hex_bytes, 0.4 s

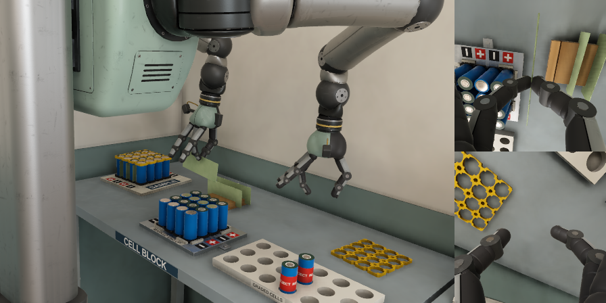R 247 358 1084, -1 100 0, -99 -1 14, 47, tips 0 -33 145, 23 101 131, 0 32 147, -23 100 132. L -58 347 1309, -13 99 -1, 69 9 72, 0, tips 0 9 144, 23 -88 140, 0 -5 146, -23 -89 140. Base. Camera 511, 1 25 97, 100 -5 0

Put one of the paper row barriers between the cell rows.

7FE8047FF800800800A1580080080080080080080080080080080080094A37C86B7F59E9808FFF80080080080082A81280080080080082E819800800800
